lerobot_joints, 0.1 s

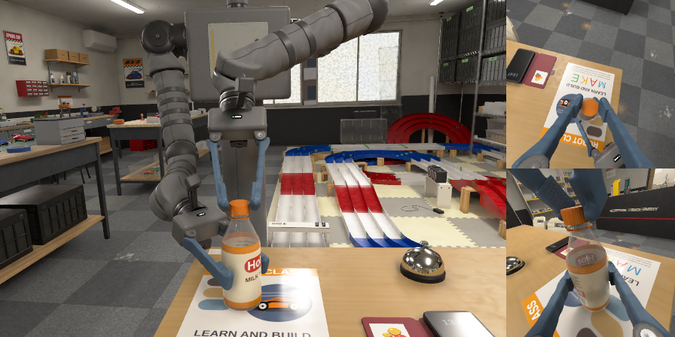R joints 14 -9 -3 75 -138 43 -78, 675 -6 764, 75 59 -30, 62 -79 0, 60. L joints 92 10 -114 83 -142 70 68, 674 -9 884, 57 -1 -82, -2 -100 0, 32. Camera 1216 2 1049, -98 2 -21, 3 100 -3
{"right_j1.pos": 13.8, "right_j2.pos": -8.7, "right_j3.pos": -2.6, "right_j4.pos": 75.2, "right_j5.pos": -137.6, "right_j6.pos": 42.8, "right_j7.pos": -77.7, "right_grip.pos": 48, "left_j1.pos": 92.4, "left_j2.pos": 9.7, "left_j3.pos": -114.3, "left_j4.pos": 82.9, "left_j5.pos": -141.8, "left_j6.pos": 70.2, "left_j7.pos": 68.5, "left_grip.pos": 26}

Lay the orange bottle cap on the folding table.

{"right_j1.pos": 14.0, "right_j2.pos": -8.5, "right_j3.pos": -2.7, "right_j4.pos": 75.4, "right_j5.pos": -139.0, "right_j6.pos": 43.6, "right_j7.pos": -76.7, "right_grip.pos": 44, "left_j1.pos": 91.2, "left_j2.pos": -2.8, "left_j3.pos": -115.1, "left_j4.pos": 67.2, "left_j5.pos": -141.1, "left_j6.pos": 90.9, "left_j7.pos": 83.4, "left_grip.pos": 22}
